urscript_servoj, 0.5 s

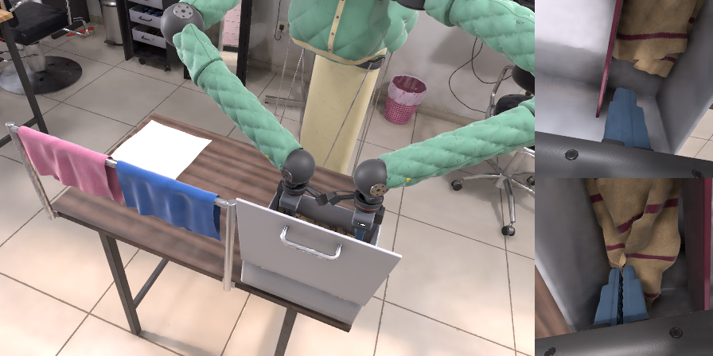R joints 77 -1 -109 81 89 -73 -24, 644 260 811, -17 -5 -98, 95 27 -17, 2. L joints 89 68 -119 112 74 -68 -25, 629 464 853, -3 10 -99, -96 -28 0, 0. Torso joints 780. Camera 1330 587 1653, -62 -38 -69, -60 80 10
servoj([1.3526, -0.0171, -1.8988, 1.4062, 1.5570, -1.2803, -0.4104]) # right
rq_move(250) # right
servoj([1.5478, 1.1934, -2.0756, 1.9563, 1.2857, -1.1844, -0.4411]) # left
rq_move(255) # left
set_torso([0.780])

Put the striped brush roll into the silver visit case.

servoj([1.3448, -0.0165, -1.9022, 1.4032, 1.5519, -1.2768, -0.4120]) # right
rq_move(245) # right
